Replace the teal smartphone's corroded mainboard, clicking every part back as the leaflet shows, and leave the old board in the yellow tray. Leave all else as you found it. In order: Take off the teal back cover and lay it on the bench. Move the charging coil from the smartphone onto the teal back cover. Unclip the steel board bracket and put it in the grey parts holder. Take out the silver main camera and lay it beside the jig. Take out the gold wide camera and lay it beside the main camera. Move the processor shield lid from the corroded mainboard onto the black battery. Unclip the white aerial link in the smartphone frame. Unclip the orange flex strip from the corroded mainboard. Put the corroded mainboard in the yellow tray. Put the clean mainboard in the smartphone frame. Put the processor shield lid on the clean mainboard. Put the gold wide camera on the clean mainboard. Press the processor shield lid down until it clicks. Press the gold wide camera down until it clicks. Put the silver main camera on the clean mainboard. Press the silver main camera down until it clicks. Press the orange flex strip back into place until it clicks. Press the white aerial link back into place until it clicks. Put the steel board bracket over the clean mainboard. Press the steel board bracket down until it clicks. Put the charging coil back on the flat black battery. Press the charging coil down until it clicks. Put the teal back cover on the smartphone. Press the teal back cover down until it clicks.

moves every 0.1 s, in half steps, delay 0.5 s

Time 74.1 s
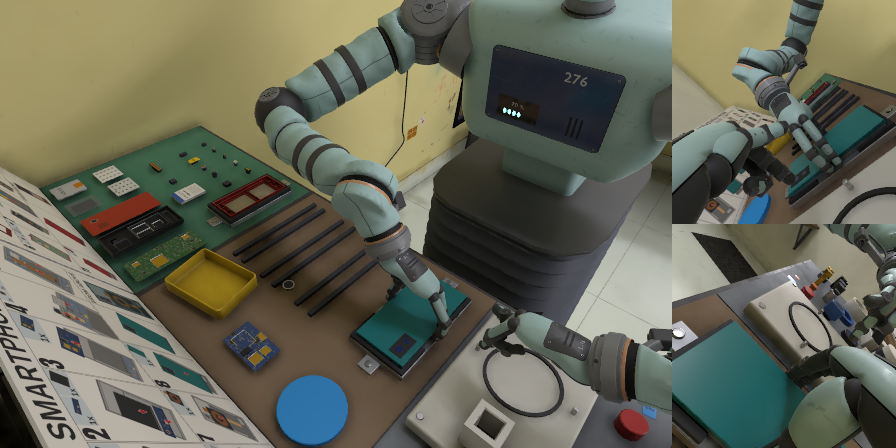C540 R530627353500600500573500431078t515494604i517585605m503584605e476585431 L550613328466590528575544450000t541426576i512445608m505463563e651596314

R503492503 Lt486537491i495506498
R502490501 Lt486537490i498506498
R501488502503500497500 Lt485538490i495506498
R501484502505500494500 Lt485538490i497506498
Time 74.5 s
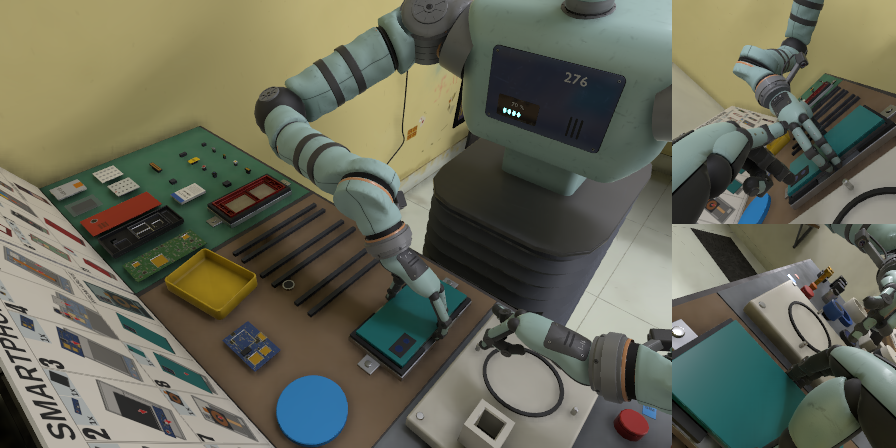C540 R530627353499600498573500431078t515494604i517585605m503584605e475585431 L550613328466590528575544450000t541426576i512445608m505463563e651596314

R501484502505500494500 Lt485538490i495506498
R501482502507498494500 Lt486537491i498506498
R501482502507498494500 Lt486537490i495506498
Lt486537491i497506498
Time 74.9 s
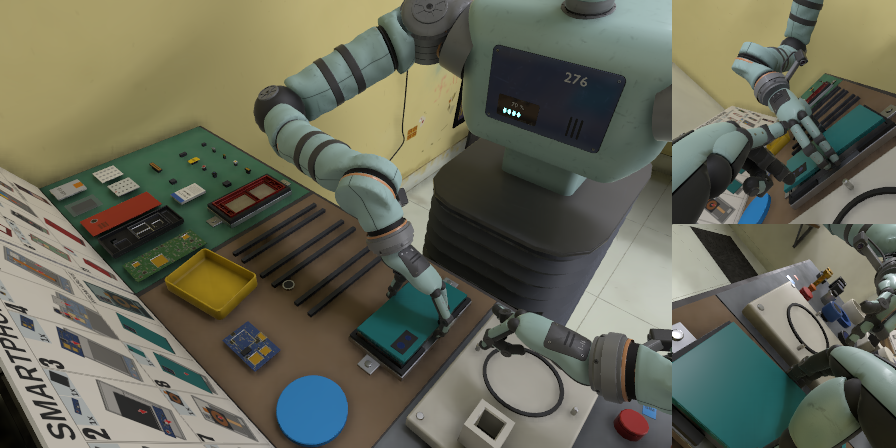C540 R530626353498600498573500431078t514494604i517585605m504584605e475585431 L550613328466590528575544450000t541426576i512445608m505463563e651596314

Lt486537490i495506498
R501496502 Lt486537491i498506498
Lt485538490i495506498
R499494502 Lt486537491i497506498
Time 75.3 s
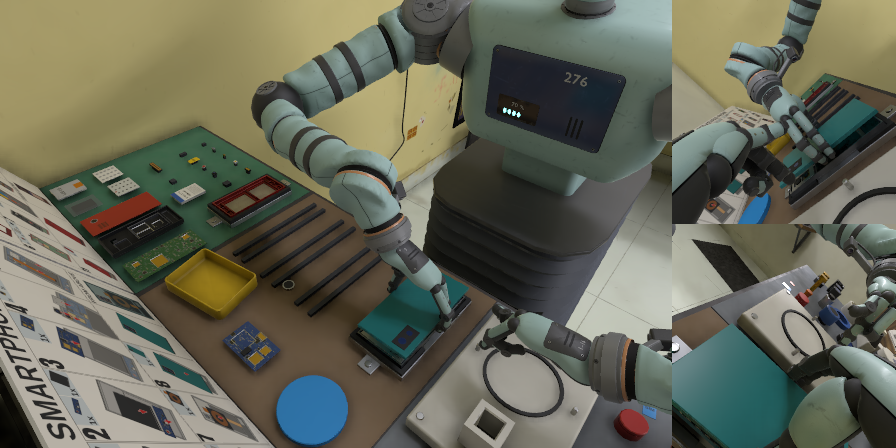C540 R530622353503600503573500432078t514494604i517585605m503584605e475582430 L550613328466590528575544450000t541426576i512445608m505463563e651596314

R489484512497502503500 Lt486536491i495506498
R478474523493502506500t501508502m500496501 Lt485538490i498506498
R456480544493500506500 Lt485538490i495506498
R437490562 Lt486537491i497506498
R427498573e482488590 Lt486537491i495506498
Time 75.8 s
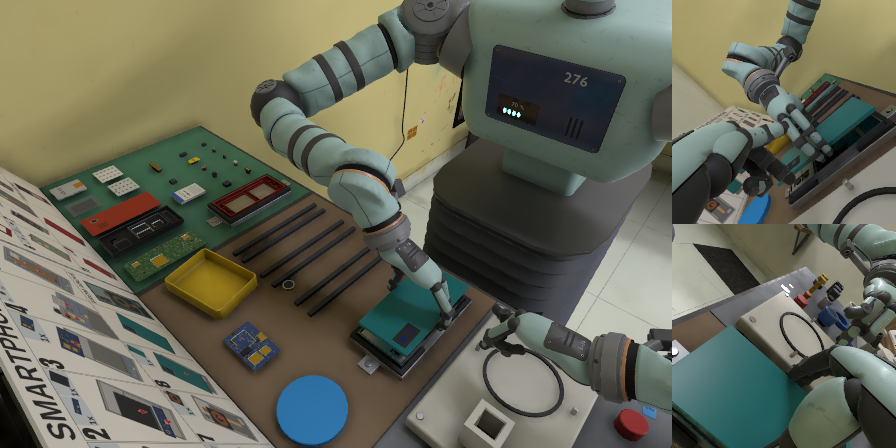C540 R530622353504600504573500432078t514494604i517585605m503584605e474581430 L550613328466590528575544450000t541426576i512445608m505463563e651596314

R424500574e487486593 Lt485538490i498506498
R424500574e493480591 Lt486537491i495506498
R425500574 Lt486537491i497506498
R425500574 Lt485538490i495506498
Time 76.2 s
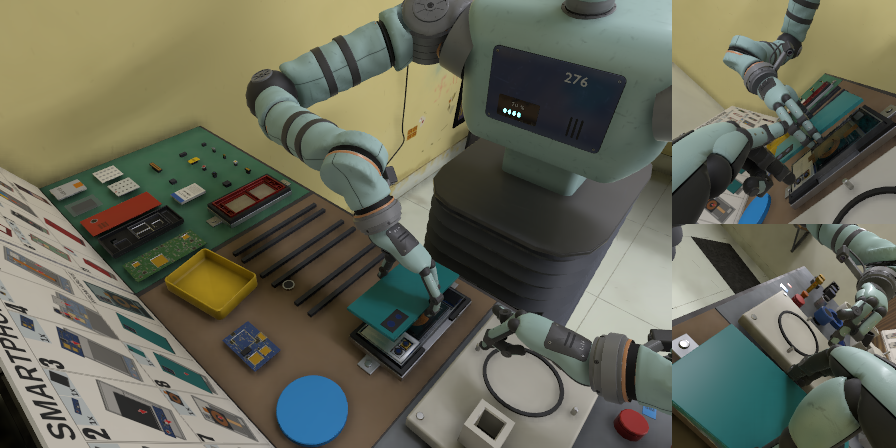C540 R522618360500600499573499431079t515493604i517585605m504584605e470578442 L550613327466590529575544450000t541426576i512445608m505463563e651596314

R424500574 Lt486537491i497506498
R424500574 Lt486537490i495506498
R425502572 Lt485538490i498506498
R427502571 Lt485538490i495506498
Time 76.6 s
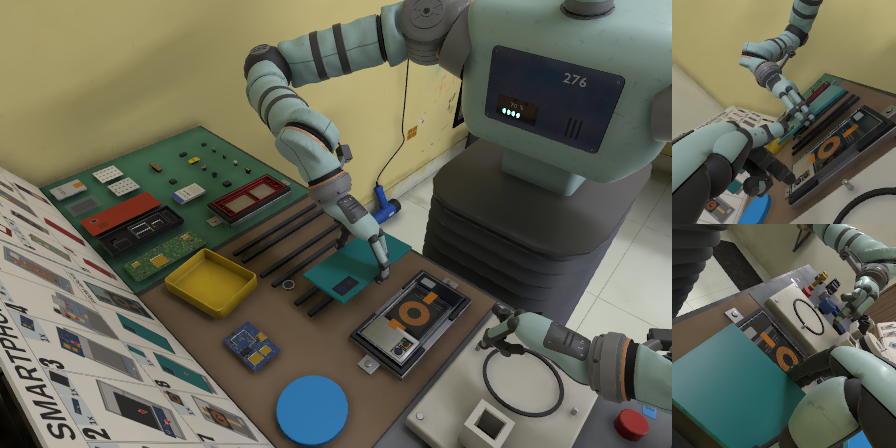C540 R508618374500600499573499431078t515493605i517585605m504584605e468575458 L550613328466590529575544450000t541426576i512445608m505463563e651596314

R432504567 Lt486537490i497506498
R451522547 Lt486537491i495506498
R474540526 Lt485538490i497506498
R491540511 Lt486537491i495506498
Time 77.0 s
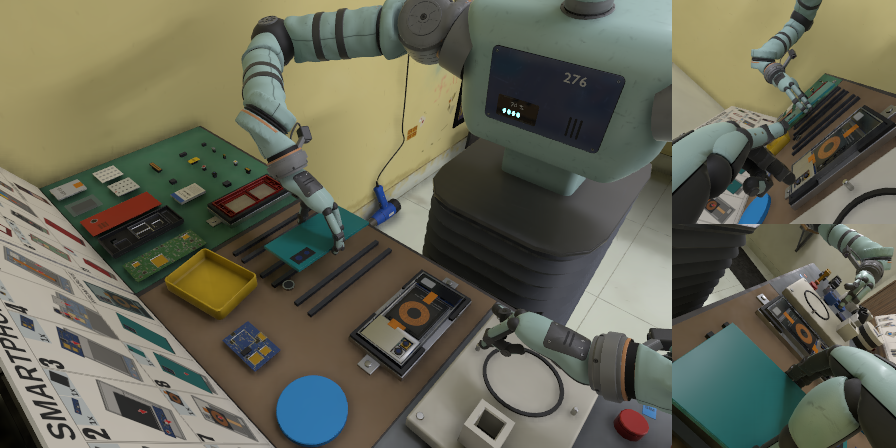C540 R489619391500600499573499431078t515493605i517585605m504584605e471565480 L550613328466590528575544450000t541426576i512445608m505463563e651596314

R501528502 Lt486537490i497506498
R502518501 Lt485538490i495506498
R502512501 Lt486537491i497506498
R502506501 Lt486537490i495506498
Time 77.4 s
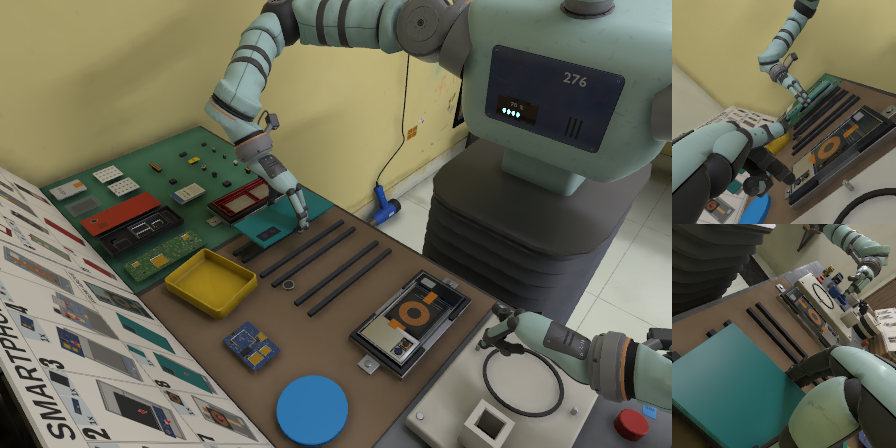C540 R477621403501600499573499431078t515493605i517585605m504584605e473562487 L550613328466590528575544450000t541426576i512445608m505463563e651596314

Lt485538490i497506498
Lt485538490i495506498
Lt485538490i497506498
Rt499506501i499497501m500497500 Lt486537491i495506498
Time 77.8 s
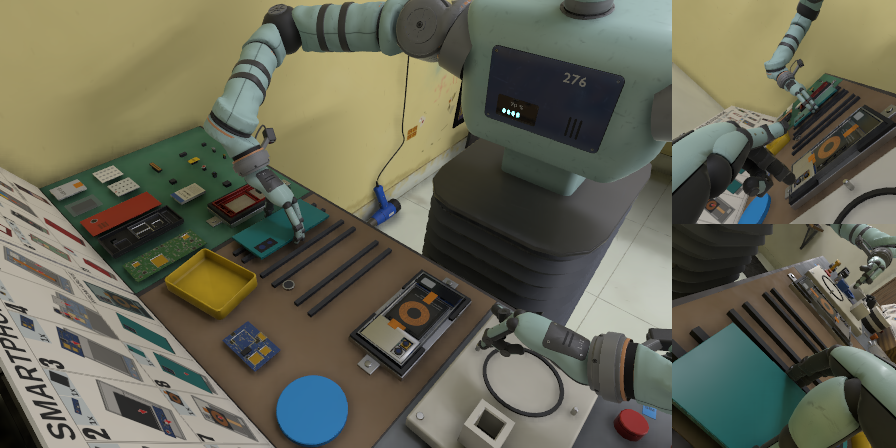C540 R476629404501600500573499431079t515493605i517585605m504584605e474567486 L550613328466590528575544450000t541426576i512445608m505463563e651596313

Rt500502500i500499500m500499500 Lt486537490i497506498
Rt500499500i500501500m500501500 Lt486537491i495506498
Rt500499500 Lt486537490i497506498
Rt500499500i500502500m500503501 Lt486537491i495506498
Rt500499499i500502499m500504500 Lt485538490i497506498
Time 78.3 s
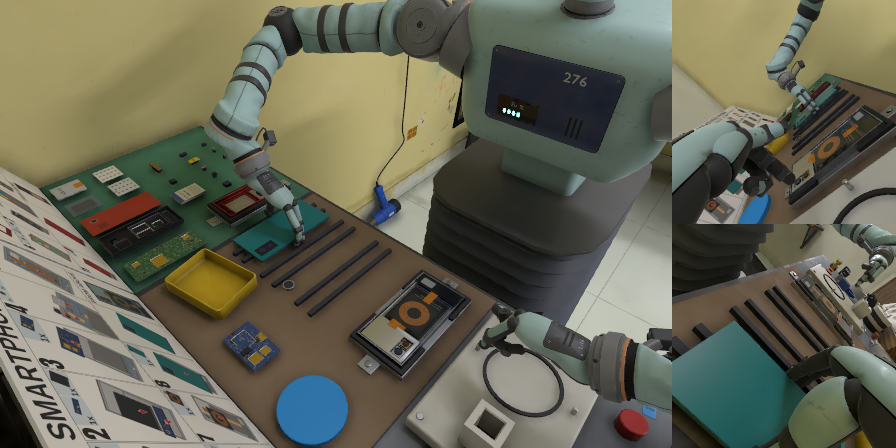C540 R476630404501600500573499431079t515493604i517585605m504584605e474567486 L550613328466590528575544450000t541426576i512445608m505463563e651596314

Rt500498499i500502499m500505500 Lt486537491i495506498
Ri500503499m500505500 Lt486536491i497506498
Rm500505500 Lt485538490i495506498
Lt485538490i497506498
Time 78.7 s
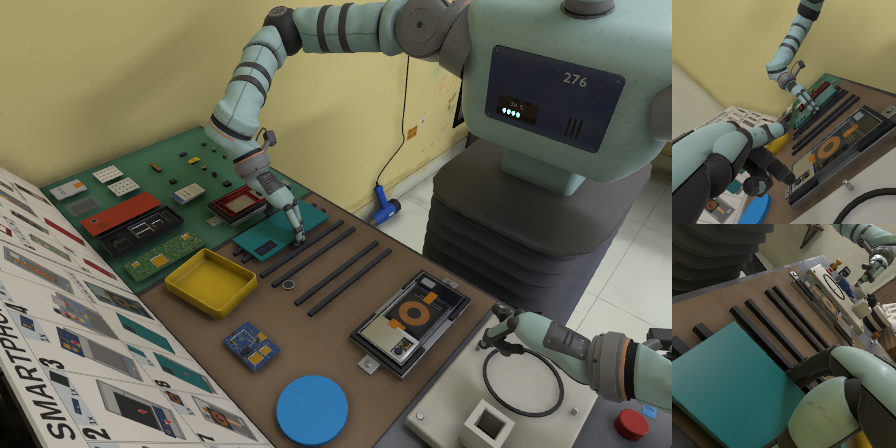C540 R476630404501600499573499431081t515491604i517587605m504585605e474567486 L550613328466590528575544450000t541426576i512445608m505463563e651596314

Rm500504499 Lt486537491i495506498
Rm500504499 Lt486537491i497506498
Lt485538490i495506498
Lt486537491i497506498
